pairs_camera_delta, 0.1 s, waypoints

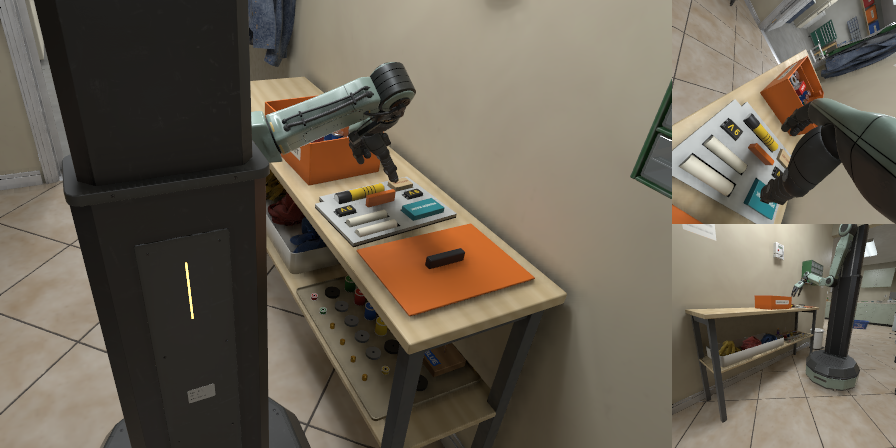R 94 -133 1174, 30 70 65, -49 -47 73, 101, tips 19 -3 149, 31 115 150, 8 119 150, -13 48 80. Base. Camera 1471, 6 -83 -55

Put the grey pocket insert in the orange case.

position x=+20 y=+3 z=+57 rotation rx=-2.2 ry=-0.2 rz=-0.3 grip=-26 thumb thumb_x=+0 thumb_y=+15 thumb_z=+0 index index_x=+0 index_y=-14 index_z=+0 middle middle_x=+0 middle_y=-15 middle_z=+0 ring ring_x=+0 ring_y=+0 ring_z=+0 | base forward=-1 left=+0 turn_left=+0.0
